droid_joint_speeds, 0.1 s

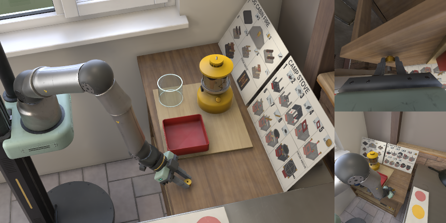R joints 44 54 9 120 -7 -40 -9, 516 -310 825, 67 -32 -67, 43 90 0, 27. Torso joints 580. Base. Camera 329 -1199 2209, 10 66 -74, 98 -20 -5

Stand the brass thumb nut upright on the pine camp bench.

[-0.06, 0.08, -0.04, -0.02, 0.06, -0.09, -0.04, 0.83, 0.000, 0.000, 0.000, 0.00]
